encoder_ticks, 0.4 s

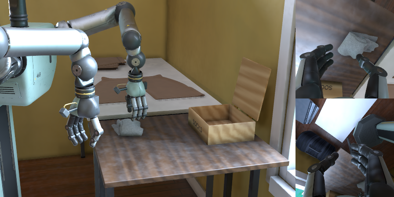R joints 136 61 -125 135 -80 21 5, 377 -291 173, -3 1 -100, -91 42 3, 31, tips 0 -25 145, 23 24 147, 0 24 146, -23 24 146. L joints 112 29 -112 115 -77 15 118, 453 146 111, -6 8 -99, -58 81 10, 60, tips 0 40 145, 23 -38 147, 0 -38 147, -23 -38 147. Torso joints 636. Base. Camera 722 -1385 677, -13 94 -31, 99 14 0
3597,2737,627,3588,1143,2288,2102,31,0,-25,145,23,24,147,0,24,146,-23,24,146,3320,2382,770,3354,1174,2221,3396,60,0,40,145,23,-38,147,0,-38,147,-23,-38,147,636,0,0,2048

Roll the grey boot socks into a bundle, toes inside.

3596,2737,627,3587,1143,2288,2101,32,0,-26,145,23,24,146,0,24,146,-23,24,146,3328,2361,705,3377,1224,2192,3312,57,0,36,145,23,-37,147,0,-36,147,-23,-36,147,637,0,0,2048
